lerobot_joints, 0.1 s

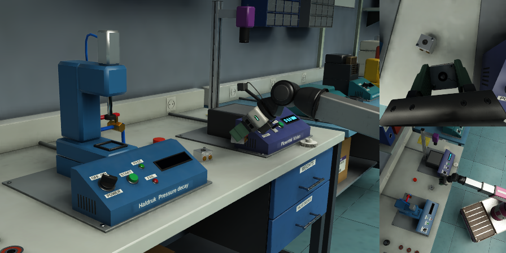R joints 36 100 116 157 12 -56 163, 709 -520 80, 67 -27 -70, -37 -93 0, 43. Camera 860 715 395, 0 -97 -24, -100 0 2
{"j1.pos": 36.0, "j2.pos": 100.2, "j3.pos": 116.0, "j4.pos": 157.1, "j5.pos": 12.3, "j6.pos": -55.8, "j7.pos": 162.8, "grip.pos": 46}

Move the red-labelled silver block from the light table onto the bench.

{"j1.pos": 35.7, "j2.pos": 97.9, "j3.pos": 111.9, "j4.pos": 152.6, "j5.pos": 12.4, "j6.pos": -53.6, "j7.pos": 162.6, "grip.pos": 36}
